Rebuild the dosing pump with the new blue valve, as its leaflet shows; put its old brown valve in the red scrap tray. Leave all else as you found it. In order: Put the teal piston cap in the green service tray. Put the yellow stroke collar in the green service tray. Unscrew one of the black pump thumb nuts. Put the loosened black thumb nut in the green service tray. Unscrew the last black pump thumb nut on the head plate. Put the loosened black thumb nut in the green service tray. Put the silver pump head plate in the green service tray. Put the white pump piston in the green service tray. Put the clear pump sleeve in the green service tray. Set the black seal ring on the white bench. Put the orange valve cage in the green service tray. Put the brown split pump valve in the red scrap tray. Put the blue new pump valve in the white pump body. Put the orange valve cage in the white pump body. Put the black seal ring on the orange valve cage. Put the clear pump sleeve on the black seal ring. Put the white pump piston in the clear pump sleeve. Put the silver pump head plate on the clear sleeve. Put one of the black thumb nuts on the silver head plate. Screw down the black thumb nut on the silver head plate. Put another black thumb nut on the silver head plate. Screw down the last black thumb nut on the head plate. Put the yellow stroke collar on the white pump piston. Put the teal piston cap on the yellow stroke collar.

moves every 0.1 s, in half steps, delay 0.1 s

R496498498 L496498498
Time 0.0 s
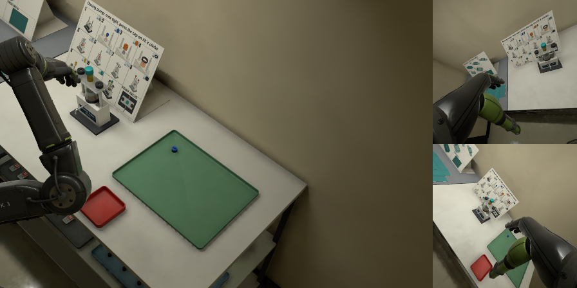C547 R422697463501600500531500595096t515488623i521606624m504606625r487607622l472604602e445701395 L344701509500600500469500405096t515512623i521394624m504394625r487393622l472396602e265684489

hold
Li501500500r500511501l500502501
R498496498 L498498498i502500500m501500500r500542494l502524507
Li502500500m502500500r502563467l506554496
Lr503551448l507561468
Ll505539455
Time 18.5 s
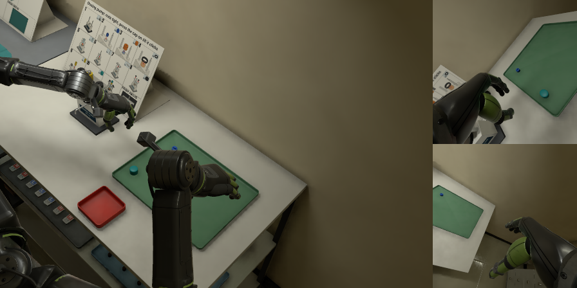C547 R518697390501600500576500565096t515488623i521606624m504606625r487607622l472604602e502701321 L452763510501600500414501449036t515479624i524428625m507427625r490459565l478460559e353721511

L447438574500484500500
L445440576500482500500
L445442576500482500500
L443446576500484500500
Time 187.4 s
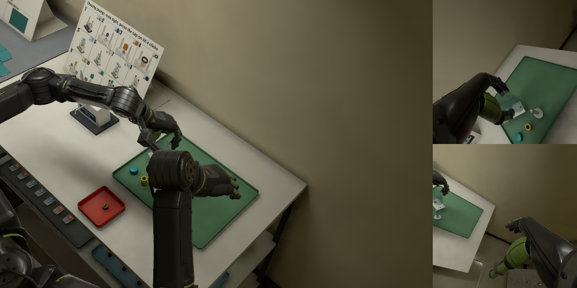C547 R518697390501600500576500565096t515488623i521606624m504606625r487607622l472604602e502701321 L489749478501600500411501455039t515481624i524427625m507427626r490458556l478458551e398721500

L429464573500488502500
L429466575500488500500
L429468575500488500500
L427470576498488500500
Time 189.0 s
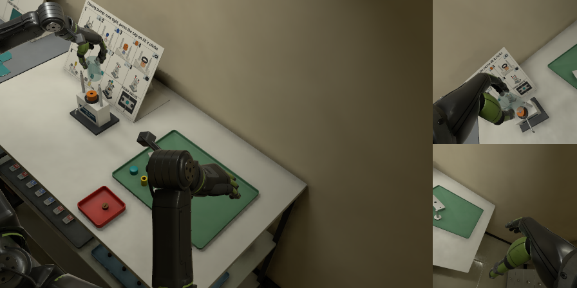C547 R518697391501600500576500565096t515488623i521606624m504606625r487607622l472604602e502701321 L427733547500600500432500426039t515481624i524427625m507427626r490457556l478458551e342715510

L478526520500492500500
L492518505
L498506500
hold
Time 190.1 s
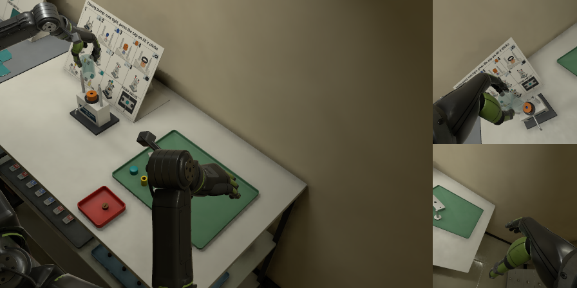C547 R518697391501600500576500565096t515488623i521606624m504606625r487607622l472604602e502701321 L424737550500600500435500424039t515481624i524427625m507427626r490457556l478458551e339716510

hold
L500516498
L500538498
L500560500
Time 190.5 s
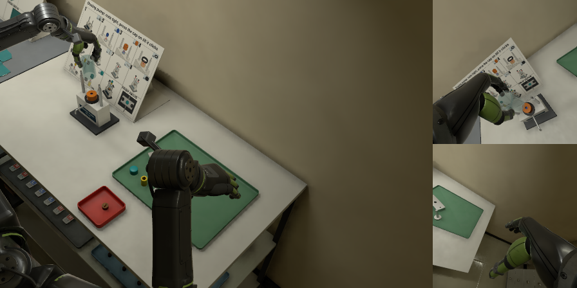C547 R518697391501600500576500565096t515488623i521606624m504606625r487607622l472604602e502701321 L424741550500600500435500424039t515481624i524427625m507427626r490457556l478458551e338717510

L500570500
L498562498
L498540498
L498518498
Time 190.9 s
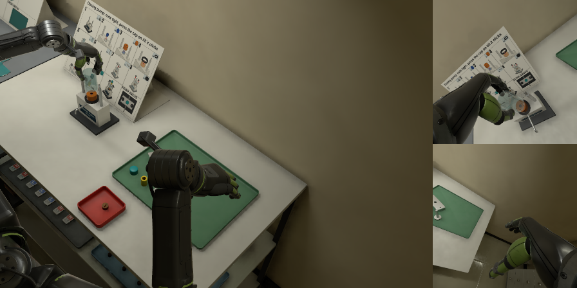C547 R518697391501600500576500565096t515488623i521606624m504606625r487607622l472604602e502701321 L424754550500600500435500424039t515481624i524427625m507427626r490457556l478458551e336721509

L500506498
hold
hold
hold
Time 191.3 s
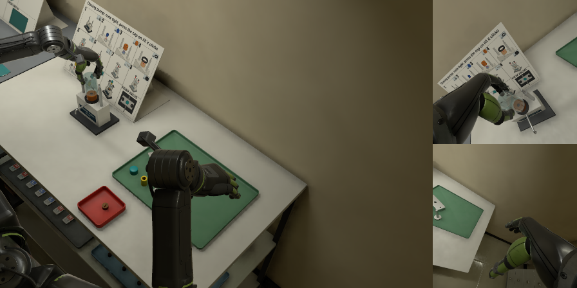C547 R518697391501600500576500565096t515488623i521606624m504606625r487607622l472604602e502701321 L425755550500600500435500424039t515481624i524427625m507427626r490457556l478458551e336721509

L496504498
L496510500
L496512500
L498512498
hold
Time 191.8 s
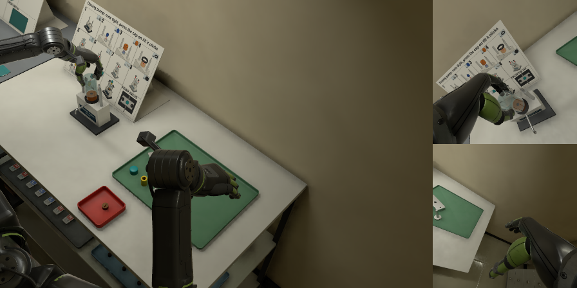C547 R518697391501600500576500565096t515488623i521606624m504606625r487607622l472604602e502701321 L424758550500600500435500424039t515481624i524427625m507427626r490457556l478458551e335722508

L500500498
hold
hold
L498506498
L498514498
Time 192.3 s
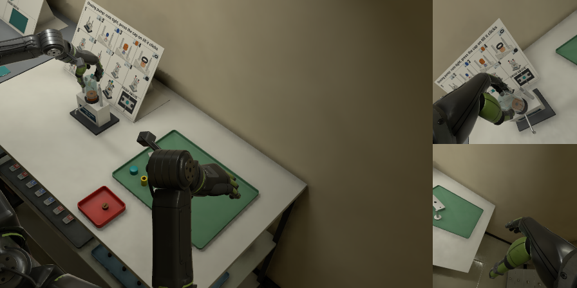C547 R518697391501600500576500565096t515488623i521606624m504606625r487607622l472604602e502701321 L424759550500600500435500424039t515481624i524427625m507427626r490457556l478458551e335722508

L498516498
L500512498
hold
hold
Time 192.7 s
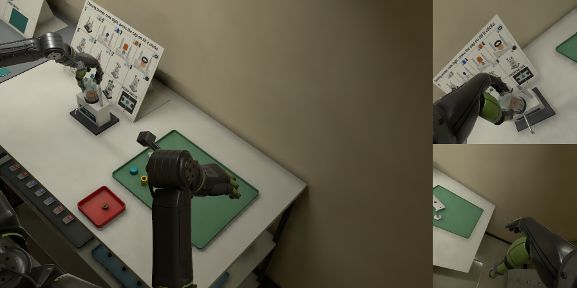C547 R518697391501600500576500565096t515488623i521606624m504606625r487607622l472604602e502701321 L424762550500600500435500424039t515481624i524427625m507427626r490457556l478458551e335723508

hold
Lt500494499i500503499m500503499
L498496498t500499500i500501500m500501500
L498494498t500502500i500498500m500498500
Lt500504500i500496500m500496500
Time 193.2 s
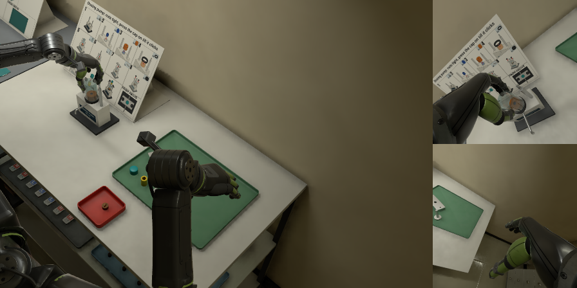C547 R518697391501600500576500565096t515488623i521606624m504606625r487607622l472604602e502701321 L424762550500600500435500424041t515483625i524426626m507426626r490457556l478458551e334723508

L500494498t500507500i500492500m500491500r500501502l500501501
L500492498t500505500r500502505l501503503
L500476498m500496500r500501504l500502504
L498456498i500499500r500503504l501501506
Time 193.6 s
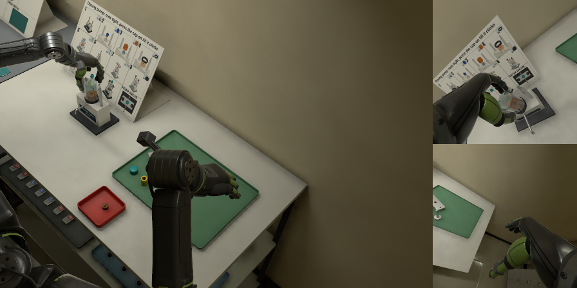C547 R518697391501600500576500565096t515488623i521606624m504606625r487607622l472604602e502701321 L424760550500600500435500424055t515488625i524419626m507418626r490458560l478460554e335722508

L498436498500502500500r500502504l501501505
L503428492500506500500t500499500
L525444465500512500500r500500502l500500502e523482508
L546466439500516500500r500500502
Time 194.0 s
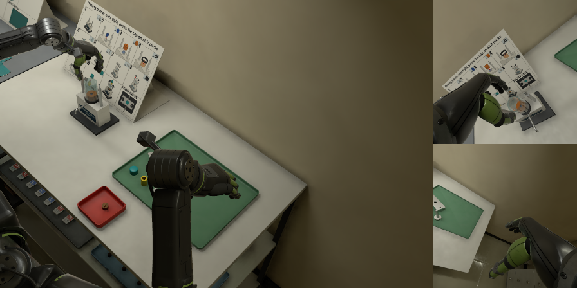C547 R518697391501600500576500565096t515488623i521606624m504606625r487607622l472604602e502701321 L428746545500600500430500428054t515488625i524419626m507418626r490460564l479461559e337719509

L561488422500518500500
L564506415500518500500
L564514413500516500500r500499501
L564516413500516500500
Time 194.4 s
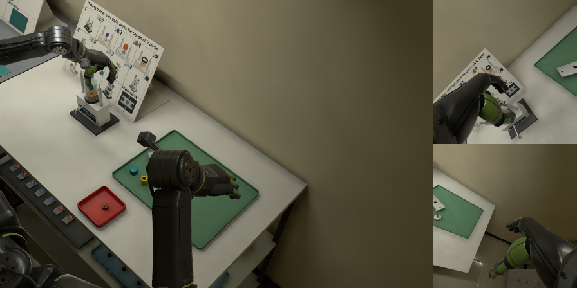C547 R518697391501600500576500565096t515488623i521606624m504606625r487607622l472604602e502701321 L442747527500600500422500438054t515488625i524419626m507418626r490460566l479461559e347720511

L564516415500518500500
L564518415500518500500e560506502
L564520415500516500500
L564518415500516500500
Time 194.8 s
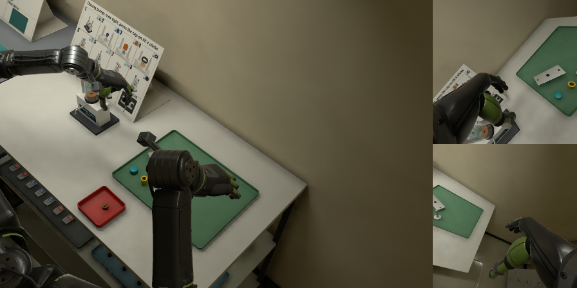C547 R518697390501600500576500565096t515488623i521606624m504606625r487607622l472604602e502701321 L455751510500600500415500448054t515488625i524419626m507418626r490460566l479461559e360723511

L564520415498516500500
L564522415498516500500
L562522417500516498500
L562524417500516498500
